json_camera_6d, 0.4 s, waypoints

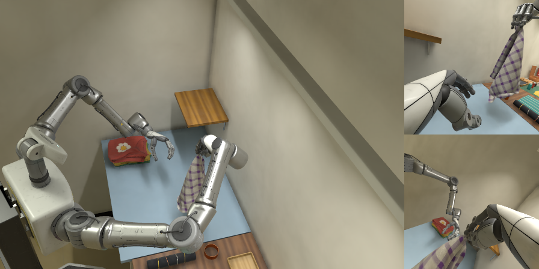R -2 78 1618, -30 41 86, -46 -86 25, 0, tips 20 57 130, 28 61 137, 5 49 131, -11 51 131. L -201 116 1958, 13 98 -12, -99 13 1, 49, tips 13 -18 134, 25 -84 136, 7 -84 135, -11 -84 132. Base. Camera 2435, 7 -73 -68
{"right": {"position": [-0.002, 0.078, 1.618], "rotation": [-0.839, 0.322, -0.438, -0.456, -0.855, 0.246], "gripper": 0.000, "thumb": [0.020, 0.057, 0.130], "index": [0.028, 0.061, 0.137], "middle": [0.005, 0.049, 0.131], "ring": [-0.011, 0.051, 0.131]}, "left": {"position": [-0.201, 0.116, 1.958], "rotation": [-0.024, -0.113, -0.993, -0.991, 0.133, 0.009], "gripper": 0.049, "thumb": [0.013, -0.018, 0.134], "index": [0.025, -0.084, 0.136], "middle": [0.007, -0.084, 0.135], "ring": [-0.011, -0.084, 0.132]}, "base": [0.000, 0.000, 0.000]}

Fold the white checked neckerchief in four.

{"right": {"position": [-0.002, 0.078, 1.617], "rotation": [-0.839, 0.322, -0.439, -0.457, -0.855, 0.245], "gripper": 0.000, "thumb": [0.022, 0.076, 0.118], "index": [0.021, 0.039, 0.126], "middle": [0.006, 0.048, 0.130], "ring": [-0.011, 0.051, 0.131]}, "left": {"position": [-0.201, 0.116, 1.959], "rotation": [-0.024, -0.113, -0.993, -0.991, 0.133, 0.008], "gripper": 0.049, "thumb": [0.013, -0.018, 0.134], "index": [0.025, -0.084, 0.136], "middle": [0.007, -0.084, 0.135], "ring": [-0.011, -0.084, 0.132]}, "base": [0.000, 0.000, 0.000]}
